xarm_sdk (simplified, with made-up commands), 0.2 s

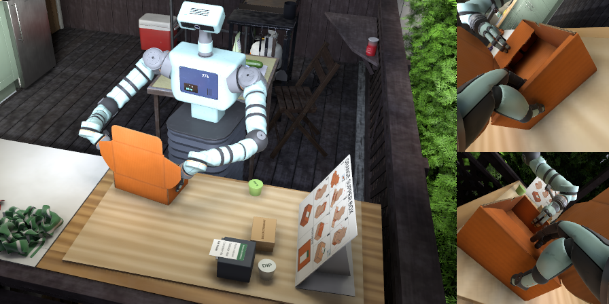R 525 -118 77, 1 31 -95, 2 95 31, 61, tips 13 1 104, 18 77 105, 3 73 105. L 538 111 48, 1 -3 -100, 2 100 -3, 4, tips 14 -31 103, 19 -47 105, 3 -48 103. Base. Camera 1876 839 1263, -77 -29 -56, -38 92 4
right.set_servo_cartesian([525.3, -117.7, 77.0, 162.0, 0.4, 178.7])
right.set_gripper_position(648)
right.move_thumb(12.9, 0.9, 104.0)
right.move_index(17.8, 76.8, 104.9)
right.move_middle(3.3, 73.2, 104.9)
left.set_servo_cartesian([538.1, 110.8, 47.8, -178.0, 0.7, 179.1])
left.set_gripper_position(39)
left.move_thumb(13.9, -31.4, 103.2)
left.move_index(19.0, -47.4, 104.7)
left.move_middle(3.1, -47.9, 102.9)
base.move(0.0, 0.0, 0.0)

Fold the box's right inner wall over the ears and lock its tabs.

right.set_servo_cartesian([525.6, -118.6, 76.4, 162.1, 0.4, 178.7])
right.set_gripper_position(594)
right.move_thumb(12.9, 5.1, 104.1)
right.move_index(17.8, 73.8, 105.9)
right.move_middle(3.4, 73.0, 104.8)
left.set_servo_cartesian([538.0, 110.1, 45.1, -178.1, 0.5, 179.2])
left.set_gripper_position(3)
left.move_thumb(17.6, -55.6, 91.2)
left.move_index(17.5, -36.3, 100.1)
left.move_middle(3.9, -38.2, 97.9)
base.move(0.0, -0.1, 0.0)
